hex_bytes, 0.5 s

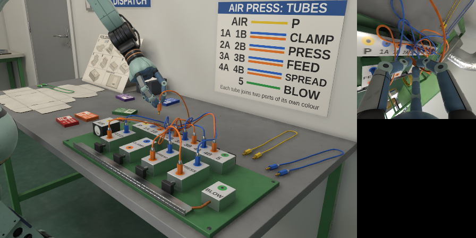R -64 275 936, 48 73 -49, 46 -68 -57, 11, tips 0 -19 147, 10 2 145, -10 4 145. Base. Camera 406, 0 34 94, 100 0 0

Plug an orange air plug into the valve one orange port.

7FE71D8ED7E787E879FFF800800800800800800800800800800800800
